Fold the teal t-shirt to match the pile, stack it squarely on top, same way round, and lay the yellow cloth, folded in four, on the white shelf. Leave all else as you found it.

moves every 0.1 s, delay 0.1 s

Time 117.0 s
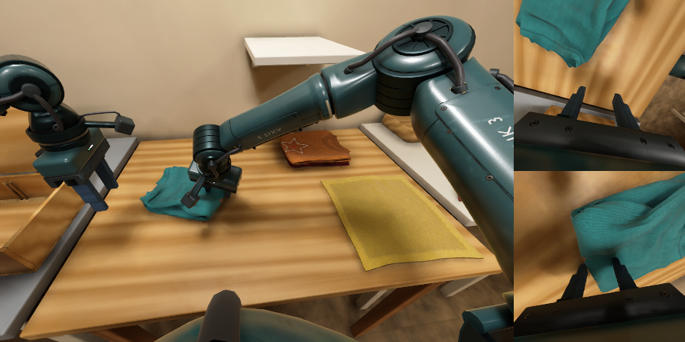C541 R477604342488592537403481517046e551521314 L429579316500600500522500402050e381527258 E492540

R499502501
R499503501
hold
R499503501500500500495
hold
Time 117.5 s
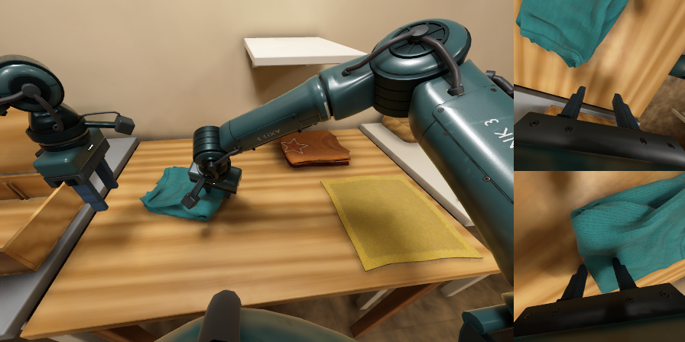C540 R477605342489592537403481518046e550521314 L429579316500600500522500402050e381527259 E492540

R499502501
hold
R499502501500500501494
hold
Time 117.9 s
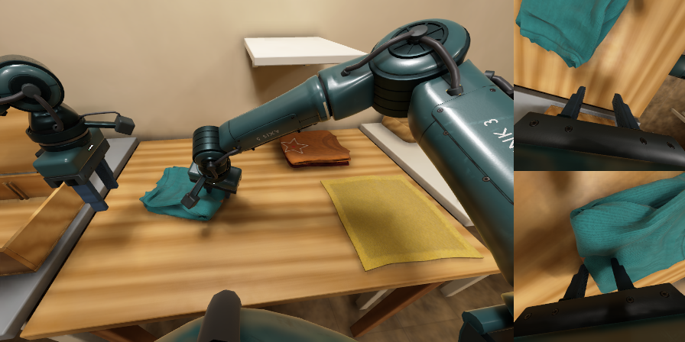C540 R477605342489592537403481518037e550521314 L429579316500600500522500402050e381527258 E492540

R500502501
hold
R500502501500500500496
R500503501
hold
